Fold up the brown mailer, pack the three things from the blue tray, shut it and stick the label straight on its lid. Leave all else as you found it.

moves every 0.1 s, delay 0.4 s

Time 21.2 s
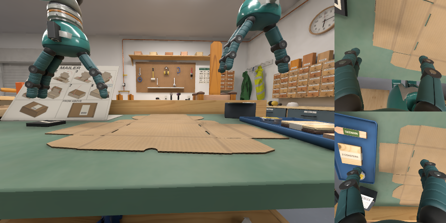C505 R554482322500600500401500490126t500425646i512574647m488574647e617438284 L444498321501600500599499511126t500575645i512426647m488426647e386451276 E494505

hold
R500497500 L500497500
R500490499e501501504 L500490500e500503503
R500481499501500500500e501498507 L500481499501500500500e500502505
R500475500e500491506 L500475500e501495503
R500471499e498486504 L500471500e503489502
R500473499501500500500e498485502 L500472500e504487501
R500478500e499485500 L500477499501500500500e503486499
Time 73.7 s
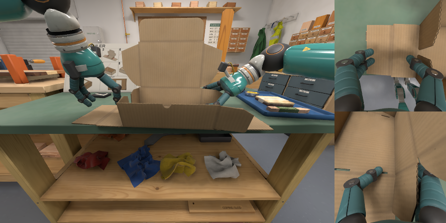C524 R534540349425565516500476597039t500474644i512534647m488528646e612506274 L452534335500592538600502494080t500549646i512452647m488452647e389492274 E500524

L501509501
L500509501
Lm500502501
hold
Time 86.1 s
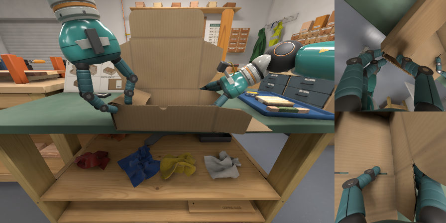C524 R531538346427562528505465593046t500469645i512532646m488532647e616507269 L474527312517598514576478561020t500520645i512478646m488487645e397492281 E500524

R499516500500500498500 L497521506t500498500i500509499m500495503
L497517505t500501502i500508499m500494503
Ri500493500 L498513504t500503502i500506499m500494502
Lt500504502i500503500m500494502
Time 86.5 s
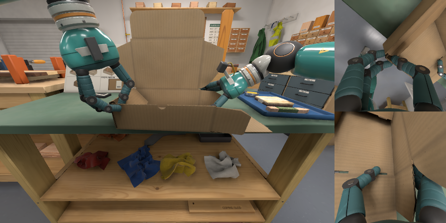C524 R531538346427562528506465593045t500469645i512531646m488532647e616508269 L472530313516598514576478561002t500509641i512484644m488498640e396493280 E500524

Lt500504502i500501501m500494502
Lt500504502i500500501m500495502
Lt500503501
Ri500494499
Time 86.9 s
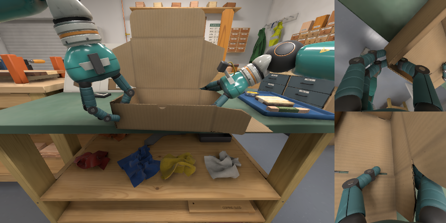C524 R531538346427562528506465593045t500469645i512531646m488532647e616507269 L472535314516598514576479561007t500512642i512483645m488492644e395495279 E500524

Li500501500m500498500
Lt500499500m500499500
Ri500495499 L498502502500501500500m500500499
L492503502500503500500t500499500i500501500m500501500
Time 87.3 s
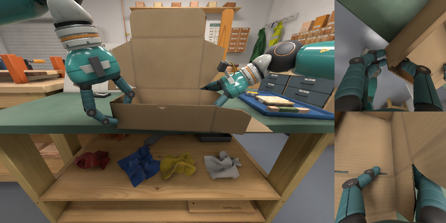C524 R531538346427562528506465593045t500469645i512531647m488532647e616507269 L471536314516598514576479561015t500517644i512482646m488486646e395496278 E500524

L487504502500507500500t500501500i500499500m500499500
L489503505500512502500t500502500i500497500m500498501
L492503508500516504500t500501499i500495500m500496500
Ri500495499 L494503511500519505500t500501499i500494500m500494500
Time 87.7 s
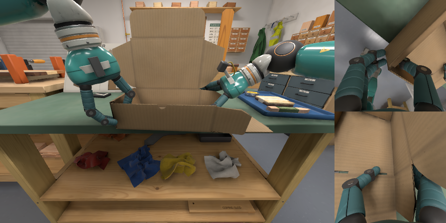C524 R531538346427562528506465593045t500469645i512531647m488532647e616507269 L471536314516598514577479561017t500517644i512482646m488485646e395496278 E500524

L496504512500520505500t500506499i500492500m500489500
Rt500487501 L498503513500520505500t500507500
L499502514501519505500t500506500m500493501
L500501517501519505500t500504500
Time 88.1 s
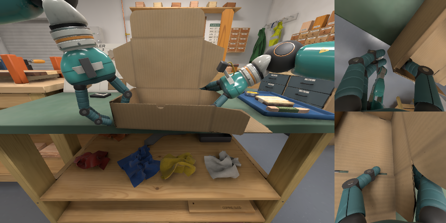C524 R531538346427562528506465593045t500469645i512531647m488532647e616507269 L468536315517598512586480547024t500523645i512480646m488484646e393494277 E500524

R501516499i500496500 L501501518501518505500t500502500
L501501517502516504500
Rt500487503 L501501514502513503500t500498501
L500501510501507502500
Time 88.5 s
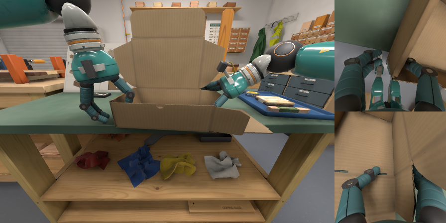C524 R531538346427562528506465593045t500469644i512531646m488532647e616507269 L467537319513599508597486520041t500531645i512473646m488474646e396492280 E500524

Lt500496500
Lt500495500
Ri500495499 Lt500495499
Lt500495499
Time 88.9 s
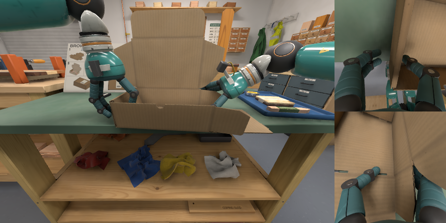C524 R530538346427562528506465593046t500469644i512531647m488532647e616508269 L467537325509599508600491498045t500534645i512473646m488473647e400490283 E500524

L500501501t500495499
Rt500486503 Lt500495499
L500501502t500497500i500502500m500503500
L502502506500501502500t500499500i500505500m500505500
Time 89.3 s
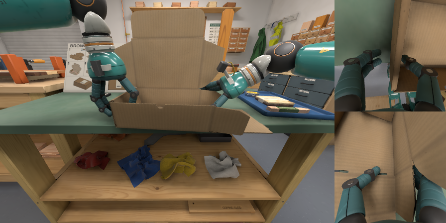C524 R531538346427562528506465593045t500469645i512532647m488532647e616508269 L467537327508599508600493494043t500532646i512473646m488473647e400490284 E500524

L505504512500501504500t500500499m500505500
L506505515500501504500t500500499i500505500m500505500
Rt500485502 L506505515500502504500i500505500m500505500
L504504511t500500501i500505500m500505500
